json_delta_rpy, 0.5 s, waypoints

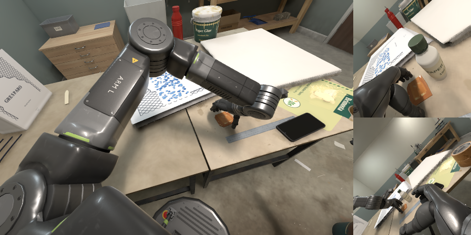R 469 -265 903, -17 98 -11, 99 17 0, 88, tips 15 -5 125, 21 99 126, 4 98 126, -13 99 121, -28 98 105. L 533 73 785, 1 2 -100, -62 -78 -2, 88, tips 15 5 124, 21 -99 125, 4 -98 125, -12 -99 122, -28 -99 105. Camera 157 41 1237, 48 39 -79, 51 -85 -10

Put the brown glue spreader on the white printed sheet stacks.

{"right": {"position": {"x": 0.1, "y": 0.8, "z": -0.4}, "thumb": {"thumb_x": 0.1, "thumb_y": 0.1, "thumb_z": 0.0}, "middle": {"middle_x": 0.0, "middle_y": 0.2, "middle_z": 0.0}, "ring": {"ring_x": 0.1, "ring_y": 0.1, "ring_z": -0.3}, "little": {"little_x": -0.3, "little_y": 0.1, "little_z": 0.2}}, "left": {"position": {"x": 0.2, "y": 2.3, "z": -0.1}, "thumb": {"thumb_x": 0.3, "thumb_y": 0.4, "thumb_z": -0.1}, "middle": {"middle_x": 0.0, "middle_y": -0.2, "middle_z": 0.0}, "ring": {"ring_x": 0.0, "ring_y": 0.2, "ring_z": 0.0}, "little": {"little_x": 0.0, "little_y": 0.0, "little_z": 0.4}}}
